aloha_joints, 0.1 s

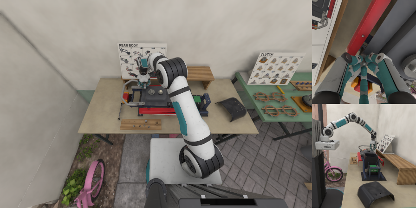R joints -25 51 71 2 55 -135, 671 298 199, 4 6 -100, -93 37 -1, 20, tips 0 -18 146, 17 -5 146, 11 14 146, -11 15 147, -17 -6 146. Torso joints 713. Base. Head 0 57. Camera 13 189 906, 54 0 -84, 0 -100 0
[-0.439, 0.889, 1.240, 0.044, 0.953, -2.353, 0.13, 0.000, -0.018, 0.146, 0.017, -0.005, 0.146, 0.011, 0.014, 0.146, -0.011, 0.015, 0.147, -0.017, -0.006, 0.146, 0.713, 0.000, 0.000, 0.000, 0.001, 0.996]

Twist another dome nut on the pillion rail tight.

[-0.440, 0.895, 1.236, 0.041, 0.955, -2.779, 0.13, 0.000, -0.018, 0.146, 0.017, -0.005, 0.146, 0.011, 0.015, 0.147, -0.011, 0.014, 0.147, -0.017, -0.006, 0.146, 0.713, 0.000, 0.000, 0.000, 0.001, 0.996]
